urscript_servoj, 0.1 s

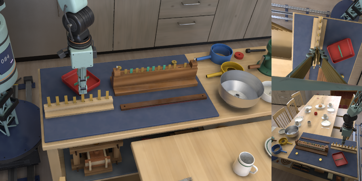R joints 14 35 128 0 17 -44, 604 -142 127, 0 0 -100, -50 87 0, 1. Torso joints 166. Base. Camera 1019 -1042 1081, -14 70 -69, 96 27 8
servoj([0.2434, 0.6097, 2.2322, 0.0009, 0.2973, -0.7681])
rq_move(253)
set_torso([0.166])
set_base([0.000, 0.000, 0.0000])

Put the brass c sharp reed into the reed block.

servoj([0.2439, 0.5464, 2.2188, 0.0026, 0.3747, -0.7699])
rq_move(255)
set_base([0.000, 0.000, 0.0001])
